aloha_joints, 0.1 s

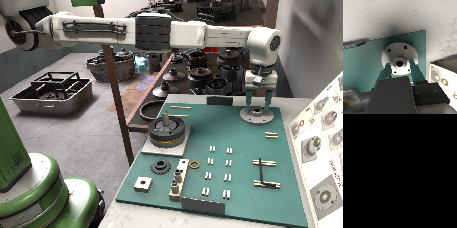R joints 9 88 -105 58 97 -76 -41, 991 145 57, 0 0 -100, 100 -2 0, 50. Torso joints 356. Base. Camera 893 -651 507, -22 83 -52, 97 21 -8
[0.166, 1.538, -1.834, 1.014, 1.686, -1.333, -0.709, 0.53, 0.356, 0.000, 0.000, 0.000]

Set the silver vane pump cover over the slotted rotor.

[0.162, 1.521, -1.836, 1.003, 1.676, -1.323, -0.715, 0.53, 0.356, 0.000, 0.000, 0.000]
